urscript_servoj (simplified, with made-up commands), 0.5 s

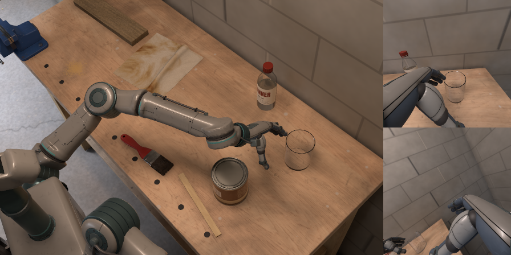R joints 154 -12 -62 126 -99 108 94, 478 -375 250, 59 75 -30, 80 -58 15, 93, tips 15 -10 122, 21 103 119, 4 105 123, -13 105 119, -28 101 98. L joints 116 12 71 73 56 70 -89, 697 -62 143, 27 -45 -85, -86 -51 -1, 93, tips 15 13 120, 21 -107 117, 4 -108 122, -13 -109 117, -28 -104 97. Torso joints 718. Camera 265 -585 1253, 20 54 -82, 87 -48 -11
right: servoj([2.6808, -0.2020, -1.0874, 2.1959, -1.7333, 1.8896, 1.6399])
right: rq_move(0)
right: set_thumb([0.015, -0.010, 0.122])
right: set_index([0.021, 0.103, 0.119])
right: set_middle([0.004, 0.105, 0.123])
right: set_ring([-0.013, 0.105, 0.119])
right: set_little([-0.028, 0.101, 0.098])
left: servoj([2.0172, 0.2168, 1.2440, 1.2713, 0.9809, 1.2248, -1.5620])
left: rq_move(0)
left: set_thumb([0.015, 0.013, 0.120])
left: set_index([0.021, -0.107, 0.117])
left: set_middle([0.004, -0.108, 0.122])
left: set_ring([-0.013, -0.109, 0.117])
left: set_little([-0.028, -0.104, 0.097])
set_torso([0.718])

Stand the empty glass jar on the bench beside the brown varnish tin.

right: servoj([2.6800, -0.2020, -1.0868, 2.1954, -1.7324, 1.8891, 1.6405])
left: servoj([1.9403, 0.1674, 1.2930, 1.0276, 1.0820, 1.1274, -1.7754])
left: set_index([0.022, -0.107, 0.117])
